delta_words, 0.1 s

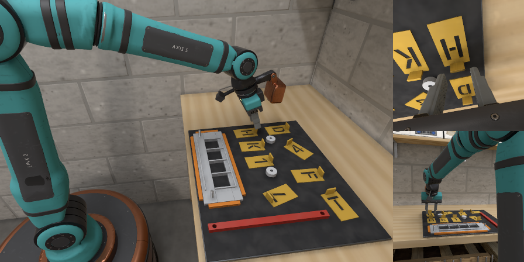R 186 452 645, 33 94 5, -13 0 99, 37. Camera 507, -2 60 80, 100 3 0

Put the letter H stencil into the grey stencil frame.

R right 6 down 22 tipaway 0
